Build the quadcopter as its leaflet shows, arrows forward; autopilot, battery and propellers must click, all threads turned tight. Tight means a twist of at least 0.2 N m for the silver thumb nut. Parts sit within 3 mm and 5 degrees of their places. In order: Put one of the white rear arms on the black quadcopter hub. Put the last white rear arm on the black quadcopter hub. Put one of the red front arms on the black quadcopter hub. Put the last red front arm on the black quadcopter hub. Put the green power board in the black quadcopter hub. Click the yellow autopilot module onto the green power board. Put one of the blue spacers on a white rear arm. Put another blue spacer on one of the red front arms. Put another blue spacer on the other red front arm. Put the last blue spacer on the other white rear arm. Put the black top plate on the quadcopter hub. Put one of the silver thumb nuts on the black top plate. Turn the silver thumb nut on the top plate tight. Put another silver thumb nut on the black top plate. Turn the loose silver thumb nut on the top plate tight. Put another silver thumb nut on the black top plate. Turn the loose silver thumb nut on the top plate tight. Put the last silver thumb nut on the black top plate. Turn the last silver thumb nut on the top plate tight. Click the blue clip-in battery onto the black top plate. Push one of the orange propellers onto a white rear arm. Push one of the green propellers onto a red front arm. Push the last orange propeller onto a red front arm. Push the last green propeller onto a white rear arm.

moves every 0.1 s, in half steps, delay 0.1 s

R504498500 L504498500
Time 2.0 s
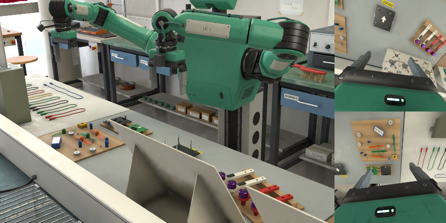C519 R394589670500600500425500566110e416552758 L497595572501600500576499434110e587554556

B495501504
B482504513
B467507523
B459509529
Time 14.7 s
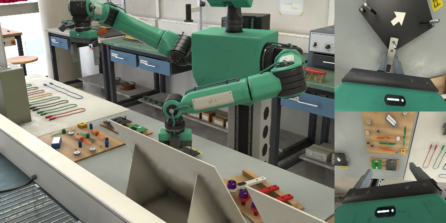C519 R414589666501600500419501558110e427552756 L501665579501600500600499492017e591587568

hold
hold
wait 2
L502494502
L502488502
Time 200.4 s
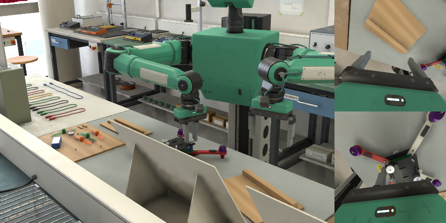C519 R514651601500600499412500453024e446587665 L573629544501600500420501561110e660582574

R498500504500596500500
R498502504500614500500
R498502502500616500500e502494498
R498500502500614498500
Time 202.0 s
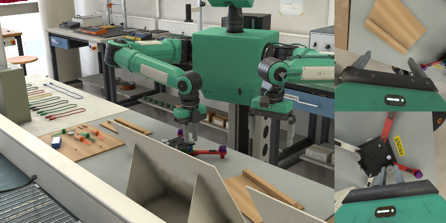C519 R514651601500600500597500525023e447580665 L573629544501600500420501561110e660582574

R498500502500614500500e506486498
R498500502500614500500
R498500502500616500500
R498500502500616500500
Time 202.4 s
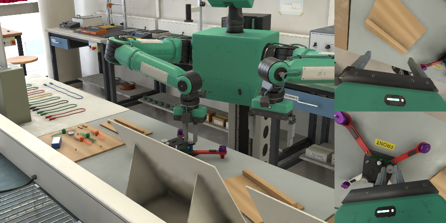C519 R514651601500600500574500433023e448577665 L573629544501600500420501561110e660582574

R498500502500614500500
R498500504500614500500
R498500504500614500500e510480496
R498500504500614500500
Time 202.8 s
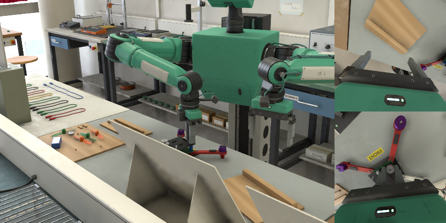C519 R514651601500600500509500400023e449573664 L573629544501600500420501561110e660582574

R498500504500606500500
R498500502500566500500
R498500502500524500500
hold
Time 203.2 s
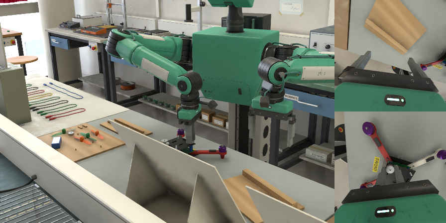C519 R514651601500600499458500409023e450570664 L573629544501600500420501561110e660582574

hold
R498500504500498500510
R498500504500498500506
R500500502
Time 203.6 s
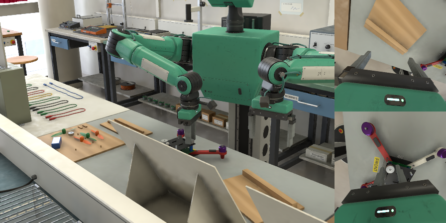C519 R514651601500600499458500409032e450571665 L573629544501600500420501561110e660582574

hold
R502496502500492500500
R500490504500450500500
R500486504500406500500
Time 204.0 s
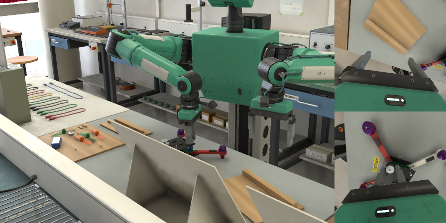C519 R514650601500600500474500404030e450571665 L573629544501600500420501561110e660582574

R498484502500388500500
R498486502498384500500
R500490502498384500500
R500496504500384500500
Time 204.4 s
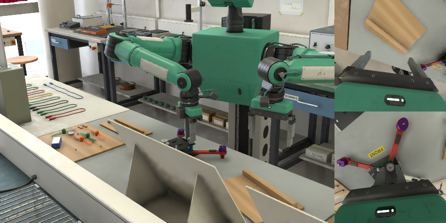C519 R514648601500600500556499417030e448575665 L573629544501600500420501561110e660582574

R500498502500384502500e498516498
R500498502498384500500
R500498502500382500500
R498498504500382500500e500510498
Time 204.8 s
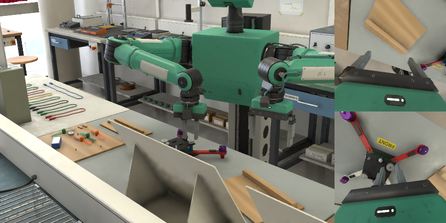C519 R514648601500600500600500491030e448578665 L573629544501600500420501561110e660582574

R500498502500384500500
R500498502500384500500
R500498504500384500500
R500498504498384500500
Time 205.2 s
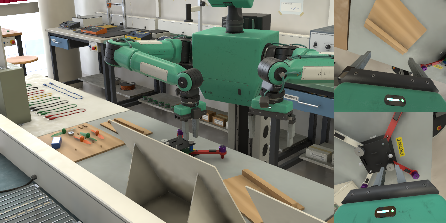C519 R514648601500600500570500571030e447580665 L573629544501600500420501561110e660582574

R500498502500384500500
R500498502500382500500
R500498502500382500500
R500498504500384500500e500510498
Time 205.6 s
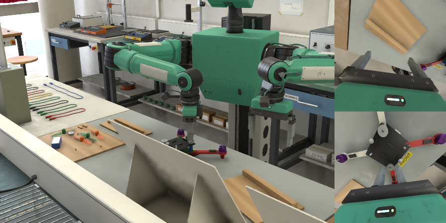C519 R514647601500600500478500597030e447584665 L573629544501600500420501561110e660582574

R500498504500384500500
R498498504500384500500
R498500502500384500500
R500500502500384500500e502506498
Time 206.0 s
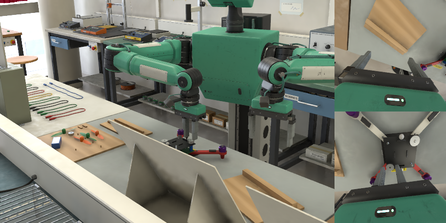C519 R514648601500600500411500545030e446586665 L573629544501600500420501561110e660582574

R500504502500384500500
R500508502500382500500
R500512504500382500500
R500512504500392500500
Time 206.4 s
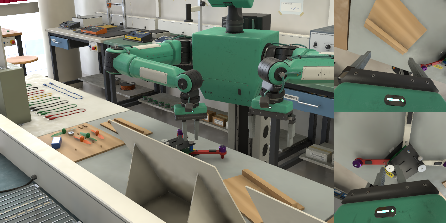C519 R514650601500600500409500460030e446588665 L573629544501600500420501561110e660582574

R500508502500434500500
R500502502500476500500
hold
hold
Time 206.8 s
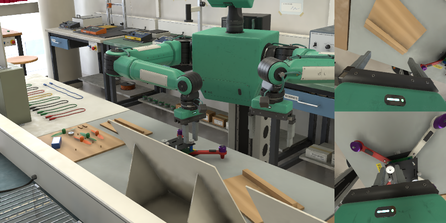C519 R514651601500600500418500442029e446590664 L573629544501600500420501561110e660582574

R498498502498550500489
R498498502498600500500e500494500
R498498504500616500500
R498498502500616500500
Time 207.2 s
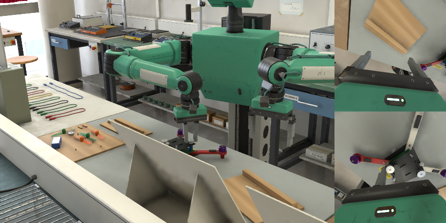C519 R514651601500600500400500508024e446588665 L573629544501600500420501561110e660582574

R498498502500616500492
R498498502500618500500e504488498
R498498504500618500500
R498498504500618500500
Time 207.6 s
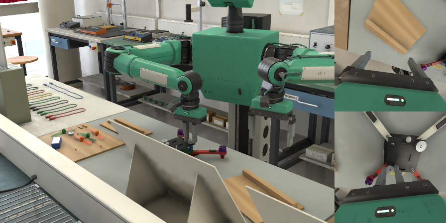C519 R514651601500600500435500576024e446586665 L573629544501600500420501561110e660583574

R498498502500616500500
R500498502500616500500
R500498502500618500500
R500498504500618500500
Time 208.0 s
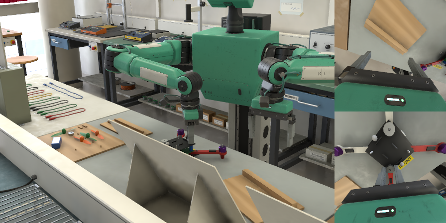C519 R514651601500600500528500596024e447586665 L573629544501600500420501561110e660582574

R498498504500616500500
R498498502500616500500e504488498
R498498502500618500500
R500498504500618500500
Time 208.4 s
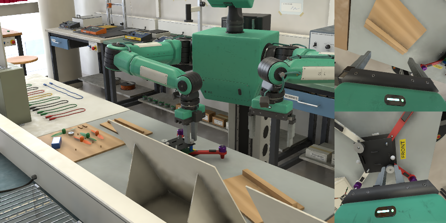C519 R514651601500600500592500539024e447583665 L573629544501600500420501561110e660582574

R500498504500616500500
R498498502500616500500
R498498502500618500500
R498498504500618500500e504488498
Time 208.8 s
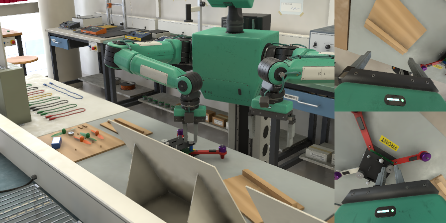C519 R514651601500600500593500463024e447581665 L573629544501600500420501561110e660582574

R498498502500616500500
R500500504500618500500
R500498504500618500500e506484498
R500498504500616500500
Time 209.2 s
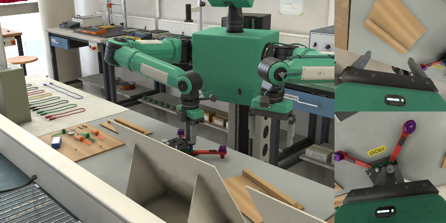C519 R514651601500600500531500405023e448578664 L573629544501600500420501561110e660582574

R500498504500618500500
R500498502500610500500
R500498502500568500500
hold
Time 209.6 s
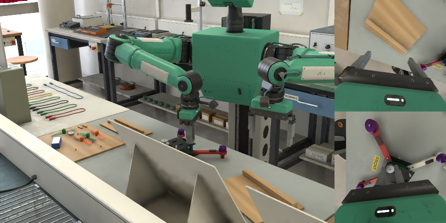C519 R514651601500600500458500409023e449575664 L573629544501600500420501561110e660582574

R500498502500504500500
hold
hold
R500498502500500500510
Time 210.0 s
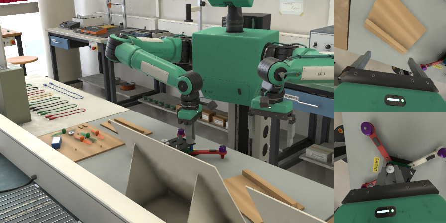C519 R514651601499600500457500410023e449575664 L573629544501600500420501561110e660582574

R500498502500500500507
R500498502500490500500
R498492504498450498500
R498486504500408498500
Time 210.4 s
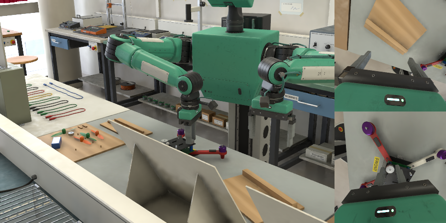C519 R514650601500600500472500404030e449576665 L573629544501600500420501561110e660582574

R498482504500388500500
R500486502500382500500
R502492502500382500500
R500496502498384500500e500510498
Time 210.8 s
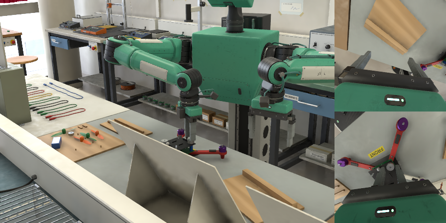C519 R514648601500600500556500417030e448578665 L573629544501600500420501561110e660582574

R500496504498384500500
R500498504500382500500
R500500502500382500500
R500500502500384500500
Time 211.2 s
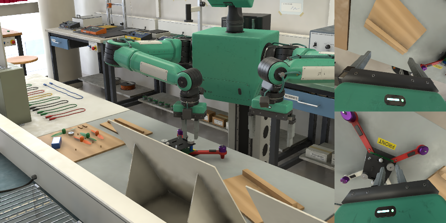C519 R514648601500600500600500491030e447581665 L573629544501600500420501561110e660582574

R500498504498384500500
R500498504498382500500
R498498502500382500500
R498498502500384500500e502504498
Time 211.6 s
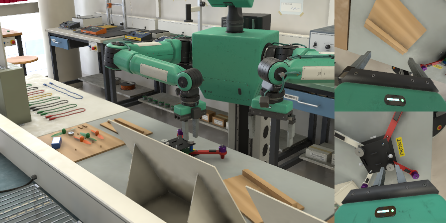C519 R514648601500600500562500579030e446584665 L573629544501600500420501561110e660582574

R500498502500384500500
R500498504500382500500
R500498504500382500500
R498498502500384500500
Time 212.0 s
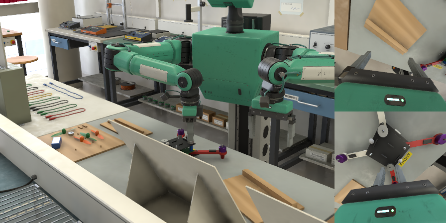C519 R514647601500600500488500599030e446585665 L573629544501600500420501561110e660582574

R500498502500384500500
R500498502500382500500
R500498504500382500500
R500500504500384500500e502502498
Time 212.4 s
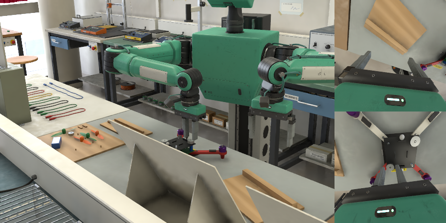C519 R514648602500600500410500544030e446587665 L573629544501600500420501561110e660582574

R500504502500384500500
R498508502500382500500
R498512502500382500500
R500514504500392500500
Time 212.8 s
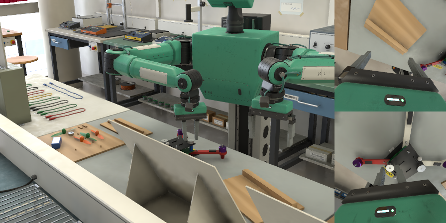C519 R514649601500600500405500468030e446589665 L573629544501600500420501561110e660582574

R500508504498434500500
R500500502498476500500
R500498502
hold
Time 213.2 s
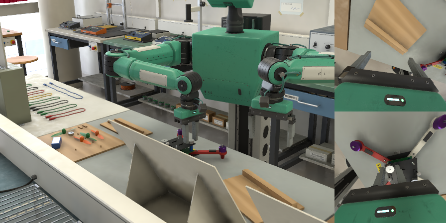C519 R514651601500600500419500441030e446591665 L573629544501600500420501561110e660582574

R500498504500510500488
R500498504500550500500
R498498502500592500500
R498498502500612500500
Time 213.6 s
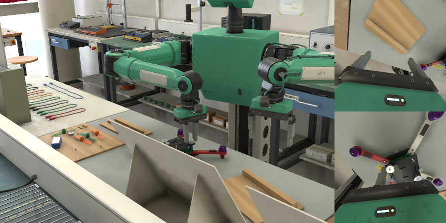C519 R514651601500600500401500485023e446590665 L573629544501600500420501561110e660582574

R498498502500618500492e502494498
R498498502500618500500
R498498502500616500500
R498498502500616500500
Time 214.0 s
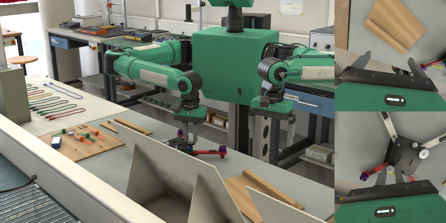C519 R514651601500600500426500567023e446589664 L573629544501600500420501561110e660582574

R498498502500618500500e504490498
R498498504500618500500
R498498504500618500500
R498498502500618500500
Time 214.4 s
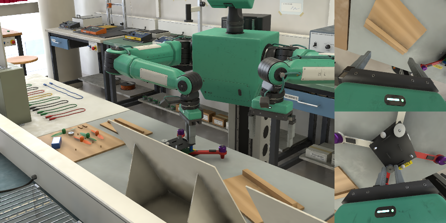C519 R514651601500600500506500600023e446588665 L573629544501600500420501561110e660583574

R498498502500616502500
R498498502500616502500
R498498504500618500500
R498498504500618500500
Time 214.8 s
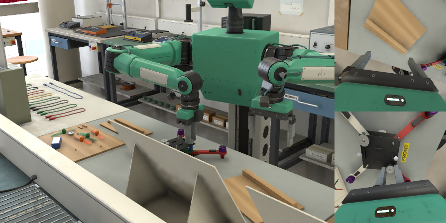C519 R514651601500600500581500559023e446587665 L573629544501600500420501561110e660583574

R498498502500616500500
R498498502500616500500
R500498504500618500500
R500498504500618500500e506484496
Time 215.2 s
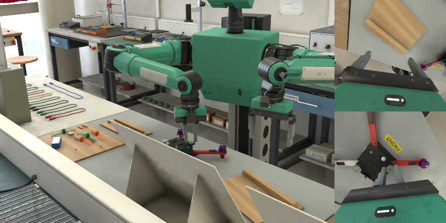C519 R514651601500600500597500474023e446585665 L573629544501600500420501561110e660583574

R500498502500616500500
R500498502500616500500
R500498504500618500500
R500498504500618500500
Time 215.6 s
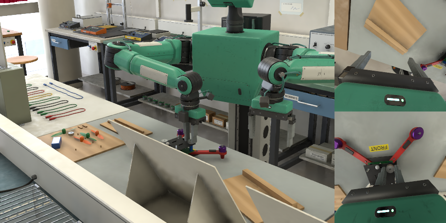C519 R514651601500600500551500414023e447582665 L573629544501600500420501561110e660582574

R500498504500618500500
R500498504500618500500
R500498504500608500504
R500498502500568500500
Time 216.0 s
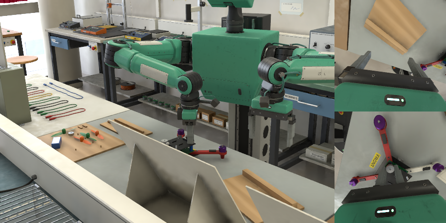C519 R514651601500600500468500405023e447580664 L573629544501600500420501561110e660582574

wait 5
R500498502500500500510
R500498502500500500507
hold
hold
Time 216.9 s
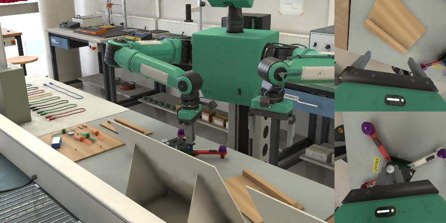C519 R514651601500600500458500409023e448580664 L573629544501600500420501561110e660582574

hold
hold
hold
hold
R498496504500474500500
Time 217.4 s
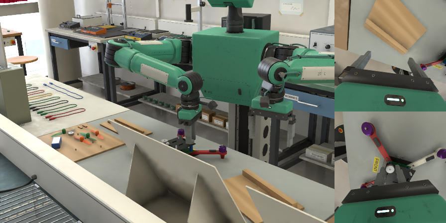C519 R514651601500600500458500409030e448580664 L573629544501600500420501561110e660582574

R498488504500428500500
R500484504500394500500
R500484502500384500500e500500500
R500488502500384500500
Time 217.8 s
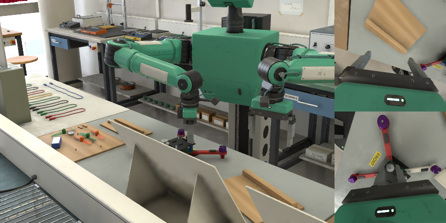C519 R514649601500600500515500401030e447580665 L573629544501600500420501561110e660582574

R500492502500384500500
R500498504500382500500
R498498504500382500500
R498498502500384500500
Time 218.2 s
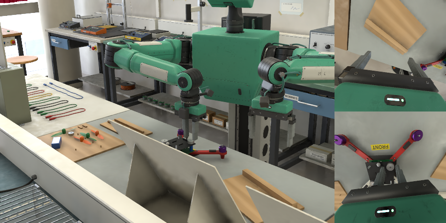C519 R514647601499600500591501459030e447583665 L573629544501600500420501561110e660582574

R500498502500384498500
R500498502500382498500
R500498504498382500500
R500498504498384500500
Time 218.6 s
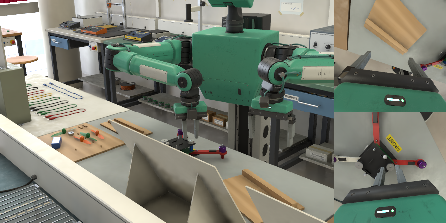C519 R514647601500600500589500545030e446585665 L573629544501600500420501561110e660582574

R500498502500384500500e502502498
R500498502500382500500
R500498502500382500500
R498500502500384500500
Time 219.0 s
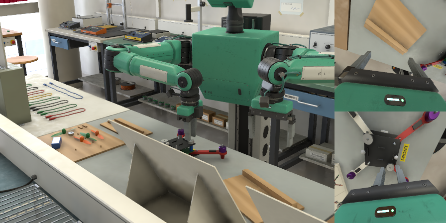C519 R514647601500600500532500595030e446586665 L573629544501600500420501561110e660582574

R498498502500384500500
R500498504500384500500
R500498504500382500500
R500498504500382500500
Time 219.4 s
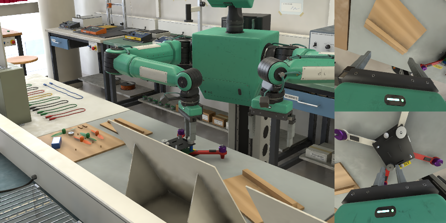C519 R514648601500600500447500585030e446588665 L573629544501600500420501561110e660582574

R500498502500384500500
R500502502500384500500e504504496
R500508502500382500500
R500510504500382500500
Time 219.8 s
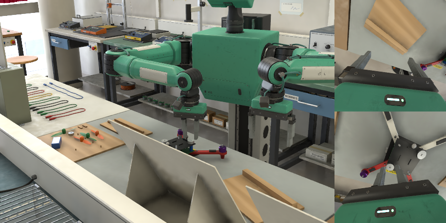C519 R514648601500600500401500512030e446590665 L573629544501600500420501561110e660582574

R498512504500384500500
R498510502498410500500
R500504502500456500500
hold
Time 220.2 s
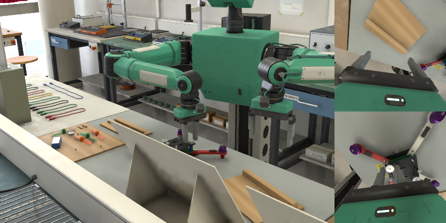C519 R514651601500600500418500442030e446592665 L573629544501600500420501561110e660582574

hold
hold
R500500504498550500488
R500500504498600500500
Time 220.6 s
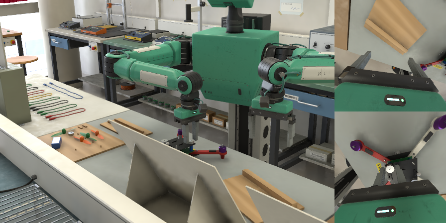C519 R514651601500600500416500445030e446592665 L573629544501600500420501561110e660582574

R498498502500616500500e500494500
R498498502500616500500
R498498502500618500500
R498498502500618500492
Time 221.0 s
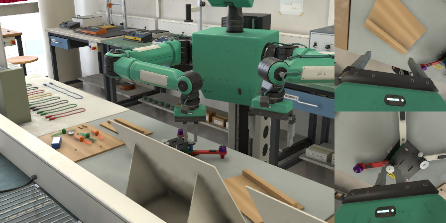C519 R514651601500600500404500529023e446591664 L573629544501600500420501561110e660582574

R498498502500616500500
R498498502500616500500
R498498502498618500500
R498498502498618500500e500494500
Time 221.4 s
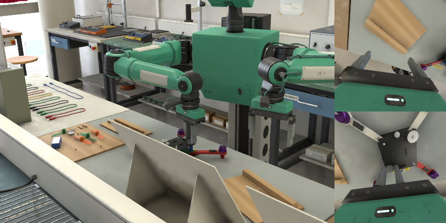C519 R514651601500600500462500592023e446591664 L573629544501600500420501561110e660582574

R498498502500618500500
R498498504500618500500
R498498504500616500500
R498498504500616500500e504490498
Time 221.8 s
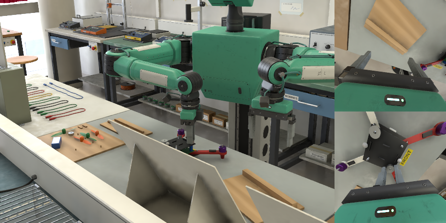C519 R514651601500600500548500588023e446590665 L573629544501600500420501561110e660582574

R498498502500618500500
R498498502500618500500
R498498502500618500500
R498498504500618500500
